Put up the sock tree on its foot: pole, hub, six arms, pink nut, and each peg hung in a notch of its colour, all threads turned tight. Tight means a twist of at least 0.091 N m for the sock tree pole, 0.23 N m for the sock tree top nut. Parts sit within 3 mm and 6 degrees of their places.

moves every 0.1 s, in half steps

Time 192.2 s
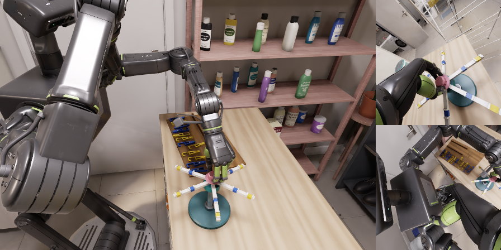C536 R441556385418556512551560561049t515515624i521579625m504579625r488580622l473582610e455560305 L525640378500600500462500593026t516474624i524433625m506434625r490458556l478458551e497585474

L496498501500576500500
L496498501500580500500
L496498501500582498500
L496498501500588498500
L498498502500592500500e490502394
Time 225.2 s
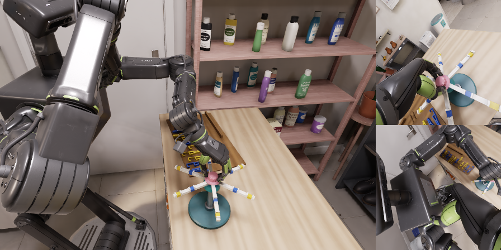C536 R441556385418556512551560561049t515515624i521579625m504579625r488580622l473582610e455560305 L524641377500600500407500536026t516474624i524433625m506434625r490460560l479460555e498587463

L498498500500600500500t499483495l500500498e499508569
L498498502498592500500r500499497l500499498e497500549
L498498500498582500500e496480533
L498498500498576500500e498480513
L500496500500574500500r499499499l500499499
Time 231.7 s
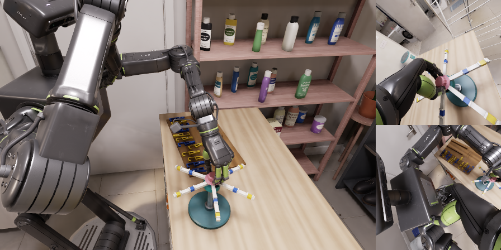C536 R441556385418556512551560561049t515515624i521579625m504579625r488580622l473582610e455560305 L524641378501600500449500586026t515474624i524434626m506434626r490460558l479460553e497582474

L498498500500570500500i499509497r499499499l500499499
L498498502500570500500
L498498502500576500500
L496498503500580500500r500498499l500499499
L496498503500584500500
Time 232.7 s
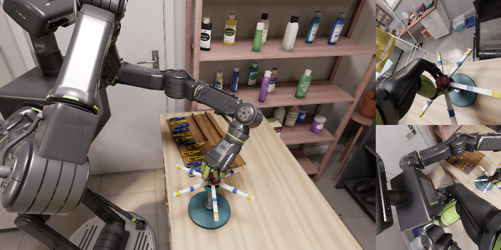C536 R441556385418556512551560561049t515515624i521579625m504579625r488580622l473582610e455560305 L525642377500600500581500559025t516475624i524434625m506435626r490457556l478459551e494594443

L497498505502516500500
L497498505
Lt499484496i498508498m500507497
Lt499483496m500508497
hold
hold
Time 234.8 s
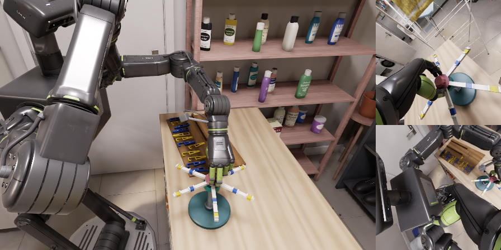C536 R441556385418556512551560561049t515515624i521579625m504579625r488580622l473582610e455561305 L524642378501600501487500599040t515481624i524426625m507424625r490459564l478460558e498587473

L498496500496432501500r500501502e495440505
L496498501498432500500m500502500e495450495
L498496500500430500500r500501501l501500501e500490488
L498498500498428500500e505526483
L500498502498422500500
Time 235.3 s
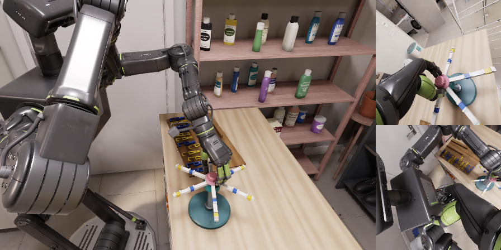C536 R441556385418556512551560561049t515515624i521579625m504579625r488580622l473582610e455561305 L524642378501600500429501570039t515481624i524426625m507426625r490460566l479461560e497580472

L500498502498410500500
L498496500500400500500
L498496500500398500500
L498498502500398500500
L498498502500396500500
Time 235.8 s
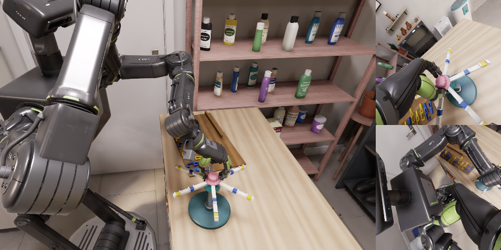C536 R441556384418556512551560561049t515515624i521579625m504579625r488580622l473582610e455561305 L525641378501600499401501484039t515481624i524426625m507427625r490460566l479461560e496581454

L496498503500396500500e481538404
L496500503500396502500
L497502505500404502500e469520412
L496500503500418500500
L496496503500440500500
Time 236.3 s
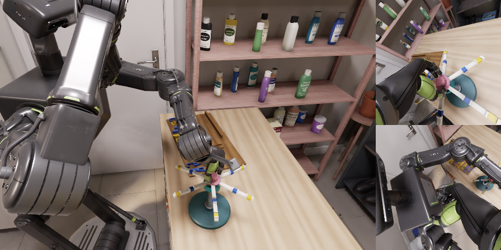C536 R441556384418556512551560561049t515515624i521579625m504579625r488580622l473582610e455561305 L525642378502600500450501414039t515481624i524426625m507427625r490460566l479461560e490588431

L495498505500470500500
L497498505
hold
hold
hold
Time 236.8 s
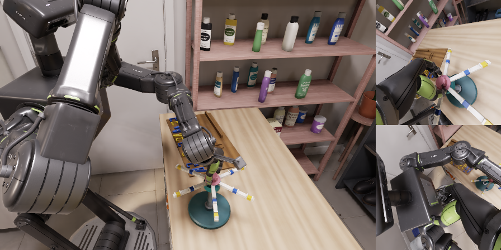C536 R441556385418556512551560561049t515515624i521579625m504579625r488580622l473582610e455561305 L525642378502600500457501410039t515481624i524426625m507427625r490460566l479461560e488589428

hold
L500498500
L500498500
hold
hold
L496496503t500495500i500505500m500505500
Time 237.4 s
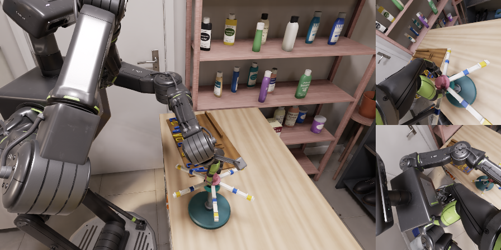C536 R441556385418556512551560561049t515515624i521579625m504579625r488580622l473582610e455561305 L525642378502600500456501410039t515481624i524426625m507427625r490460566l479461560e488589427

L496494503498502500500
Lt500495500i500505500m500505500
L498498502t500496500i500506500m500505500
Lt500501500i500505500m500505500
L498498502500506500500t500501500i500506500m499500500
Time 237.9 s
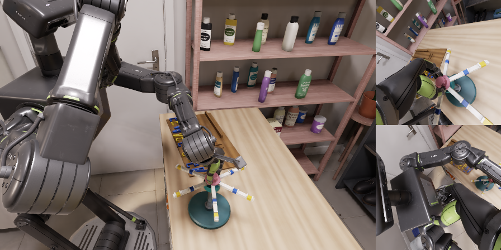C536 R441556385418556512551560561049t515515624i521579625m504579625r488580622l473582610e455561305 L525641378501600499455500411029t515477625i524433626m507433626r490460566l479461560e488589428

L498498502500532500500t500491498i499503499m499504498r500500499l500500499
L498498500500560500500t501482496i499506498m499507497r500500497l500500497e522482551
L498498502500584500500t501479494i498508497m500509496
L496498503500598500500t501485496i499507497m500507497r500500497
L498498502500604500500i499507498r500500497l501500498e528502592
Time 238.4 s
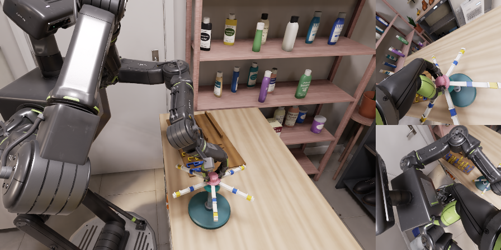C536 R441556385418556512551560561049t515515624i521579625m504579625r488580622l473582610e455561305 L525641377501600499412500452026t516474624i524433625m506433625r490460563l479460557e494585443

L499498504500600500500t499486497i499508498m500507498l501499498
L498498502498576500500r500500497l501499498
L498498502500550498500t498483496i499509498m500508498r500500497l500500498
L498498502500536498500t498481494i499510497m500508497l500500498
L498500502500534500500t498485496i499507498m500507498r500499497l500500498
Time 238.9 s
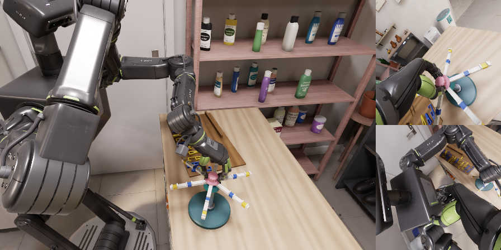C536 R441556385418556512551560561049t515515624i521579625m504579625r488580622l473582610e455561305 L524641377501600499402501519026t516474624i524434625m506433625r490460559l479460553e498586460

L498500502500534500500l500499498e501498528
L498500502500540500500
L498502502500562502500r499499499l500499499
L498504502500586502500t499482495i499509498m500509497e499514557
L498506502498590500500t499480494i499510497m500510496r499499499l500499499
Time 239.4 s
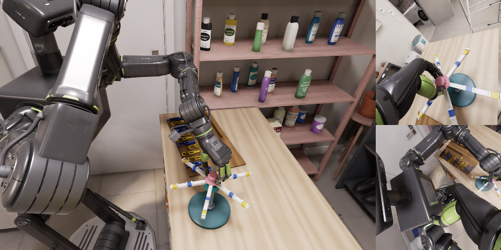C536 R441556385418556512551560561049t515515624i521579625m504579625r488580622l473582610e455561305 L524642377500600500429500571026t515474624i523434625m506433625r490459557l478459551e498587471

L498506502498582500500t499479494r500498499
L498506502500570500500i499510497
L498506502500552500500e500516502
L498506502500534500500
L498506502500526500500
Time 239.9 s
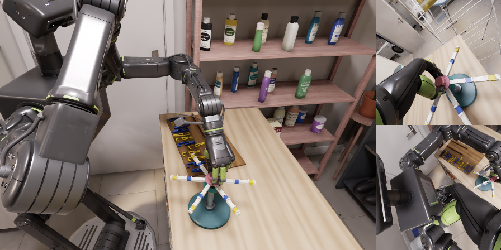C536 R441556385418556512551560561049t515515624i521579625m504579625r488580622l473582610e455561305 L524642377501600499473501596026t516474624i524434625m506434625r490457556l478458551e497590475

L498506502500524502500
L498506502500526502500
L496506503500526502500
L496506503500524502500
L498506500502526502500
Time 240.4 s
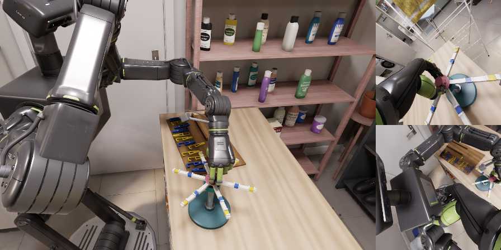C536 R441556385418556512551560561049t515515624i521579625m504579625r488580622l473582610e455561305 L524642377500600499496501600026t516474624i524434625m506434625r490457556l478458551e498594473

L498506502502544500500
L498506502502572500500
L496508503502582502500
L496506503500570502500
L496506503500560502500
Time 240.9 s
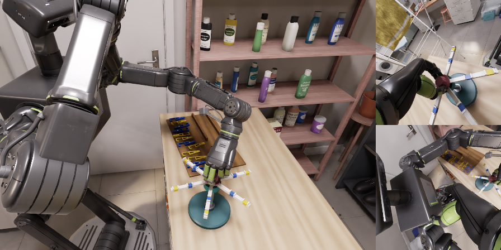C536 R441556385418556512551560561049t515515624i521579625m504579625r488580622l473582610e455561305 L525642377501600499554500584026t517474624i524433625m506434625r490457556l478458551e497598459

L496508503502556502500t496479493m500508497
L494506503502552502500e484478418
L494506503500546500500
L494506503500536500500t492480494i499512497
hold
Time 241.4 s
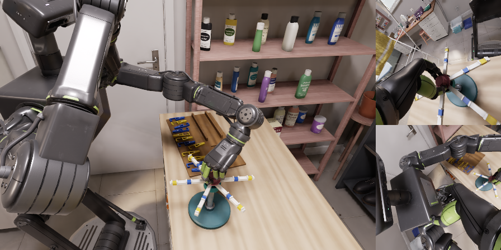C536 R441556385418556512551560561049t515515624i521579625m504579625r488580622l473582610e455561305 L525642377500600499582500557025t520473624i524432625m506435624r490457556l478458551e493594440

hold
hold
L495504505t494489497i499507498m501504499
L495502505t499499500i500501500m500501500
L493500505t500502500i500498500m500498500
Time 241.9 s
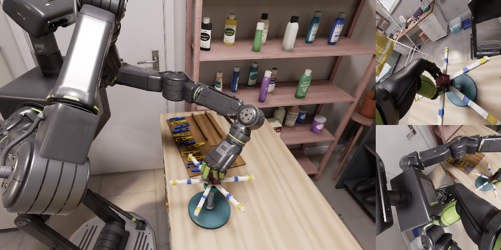C536 R441556385418556512551560561049t515515624i521579625m504579625r488580622l473582610e455561305 L525642377500600499582500557026t520474624i524431625m505435624r490457556l478458551e493594439

L493498505502496500500t500504500i500496500m500496500
L495498505502474500500t500504500i500496500m500495500
L495496505500450500500t500503500e522506583
L495494505500428502500t499502500i500498500m500497500r500501502l500501501
L497494505500414502500t497501500m500497500r500503503l501503503
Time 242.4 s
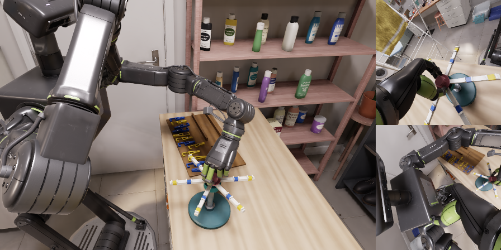C536 R441556385418556512551560561049t515515624i521579625m504579625r488580622l473582610e455560305 L525642378500600501550499586036t519479624i524427625m505429624r490458557l478458551e497595456

L496496503500412500500t496501500m501497501r500502506l500501504
L496496499498416498500r500501504l500501503e502468573
L496496499498420500500r500500503l500501506
L496496501498424500500r500500502
L498496500498430500500r500500502e496446513
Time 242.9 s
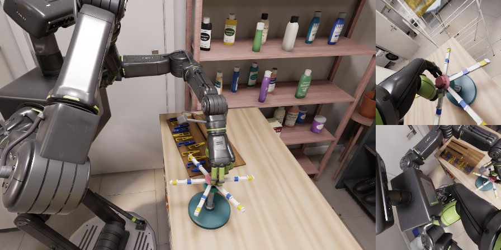C536 R441556385418556512551560561049t515515624i521579625m504579625r488580622l473582610e455561305 L525641378501600500483500599038t516479624i524427625m506427625r490460562l478461558e497586474

L498498500498432500500r500500502
L498498500498430502500r500500502e499484494
L496498501500426502500r500500502e504532489
L498498502500422500500r500500502
L500496502500410500500
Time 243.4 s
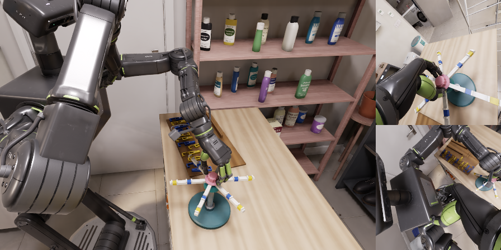C536 R441556385418556512551560561049t515515624i521579625m504579625r488580622l473582610e455560305 L524642378500600499419500559038t516480624i524427625m506427625r490460566l478461559e498584471

L498496502500400500500
L498496500500396500500
L498498500500396500500
L498498500500398500500e484496405
L496498503502398502500
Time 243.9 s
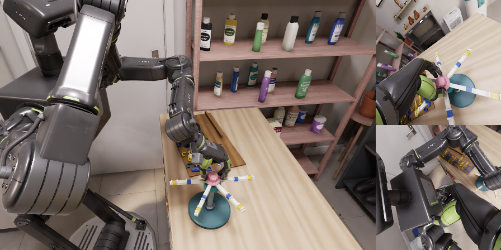C536 R441556384418556512551560561049t515515624i521579625m504579625r488580622l473582610e455561305 L525641378501600498406500467038t516480624i524427625m506427625r490460566l478461559e496583450

L496496503502396502500e471512406
L496498503500402502500
L496500503500414500500
L494502503500436500500
L496498503500468500500
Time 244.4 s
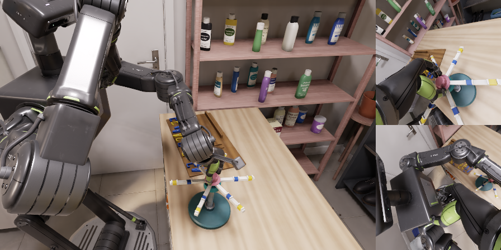C536 R441556384418556512551560561049t515515624i521579625m504579625r488580622l473582610e455560305 L525641377501600499455500410038t516480624i524427625m506427625r490460566l478461559e488588429

hold
hold
hold
Lt499496500i499505500m500505500
hold
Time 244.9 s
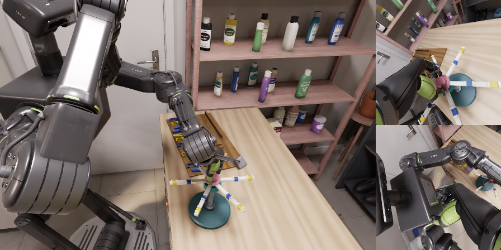C536 R441556385418556512551560561049t515515624i521579625m504579625r488580622l473582610e455560305 L525641378501600499456500410037t516479624i524427625m506427625r490460566l478461559e488588428

Lt499496500i500505500m500505500
Lt500496500i500505500m500505500
Lt500501500i500505500m500506500
Lt500499500i500501500m500502499
Lt501490498i499503499m500504498r500500499l501500499
Lt502481495i499506498m500507497r500500497l501500497
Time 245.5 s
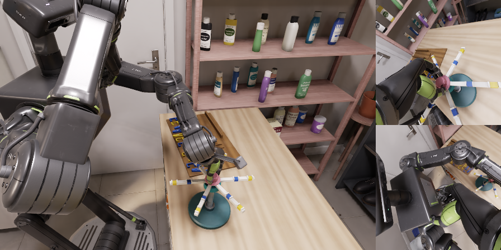C536 R441556385418556512551560561049t515515624i521579625m504579625r488580622l473582610e455560305 L525641378501600499456500410029t515477624i524433626m506433626r490460566l478461559e488588428

L496498503500506500500t502477493i499509497m499509496
L498500502502522500500t502479494i499510497m499510496r500500497
L499500504502538500500t501480494i499511497m499511496r500500497l501499497e513488526
L499500504500546500500
L500502502498552500500t498480494r500500497
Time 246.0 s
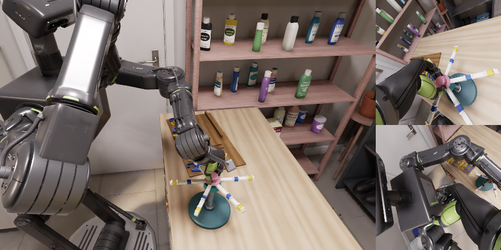C536 R440556385418556512551560561049t515515624i521579625m504579625r488580622l473582610e455561305 L524642378501600500436501423025t520474624i524433625m505435625r490460561l479460555e491586433

L500504502498554500500t494479494m501508497r500500497l500500498
L500504500500548500500
L500504502500534500500e511510526
L498504502500524500500r500499498l500499498
L498506502500520500500
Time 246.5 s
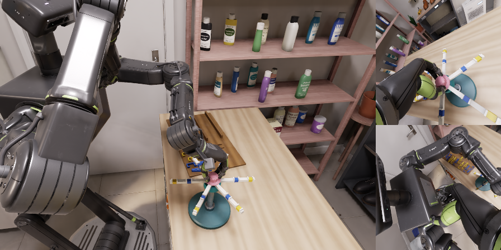C536 R441556385418556512551560561049t515515624i521579625m504579625r488580622l473582610e455560305 L525642378501600499412501453025t517474624i524434625m506434625r490460558l479460552e494586443

L498506502500518500500
L498504502500518500500t496479494r499499499l500499499
L498506502500524500500e506510521
L498506502500538500500
L498506502500550502500r500498499e510518543
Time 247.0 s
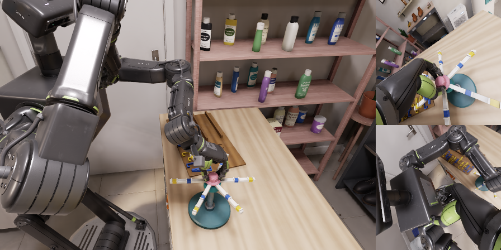C536 R441556385418556512551560561049t515515624i521579625m504579625r488580622l473582610e455561305 L525642378501600499403501475025t517474624i524434625m506434625r490458556l478458551e496586449

L498506502500554502500
L498506502500548500500t494479494
L498506500500536500500
L498498500500500500500t490479493
hold
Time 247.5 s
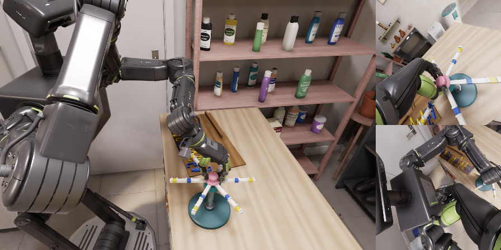C536 R441556385418556512551560561049t515515624i521579625m504579625r488580622l473582610e455561305 L525642378501600500400501504025t520475624i524433625m506435625r490457556l478458551e497588457

hold
hold
Lt490479493
hold
L498502502500504500500t492467487i498517495m500514495r500500501l500500501
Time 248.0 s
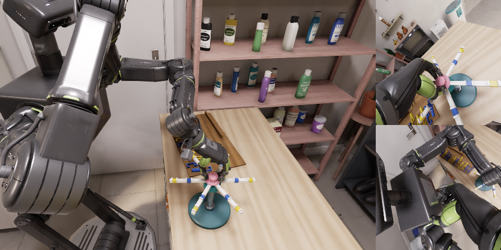C536 R441556385418556512551560561049t515515624i521579625m504579625r488580622l473582610e455561305 L525642378501600500400501501025t518475624i524433625m506435625r490457556l478458551e497588456

L498508502500506500500t494461483i497520493m500517493
L498510502498510500500t495460482i497521493m500518492
L498512502498512500500r500500499
L498512502500516502500
L498512500502522502500
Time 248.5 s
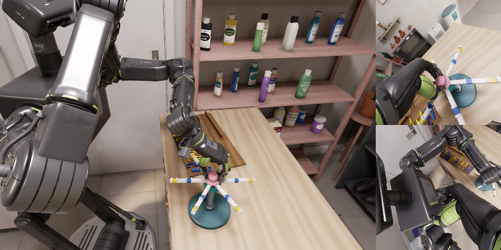C536 R440556385418556512551560561049t515515624i521579625m504579625r488580622l473582610e455561305 L525642378501600499400501509024t516474624i524434625m506435625r490457556l478458551e498588459

L498512498500524500500
L498512498500522500500
L498512498500524502500
L498512498500524502500
L498512498500520500500e500498512
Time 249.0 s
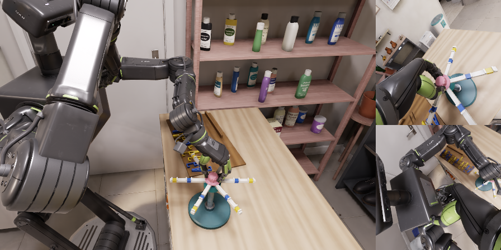C536 R441556385418556512551560561049t515515624i521579625m504579625r488580622l473582610e455561305 L525642378501600499404501528024t517474624i524434625m506436625r490457556l478458551e498589463

L498512498500514500500t495460481i497521492m500516493l500500499e500496510
L498512498500512502500e501508504
L496512499502512502500e501512504
L496512499500512500500e501508504
L496512499500510500500
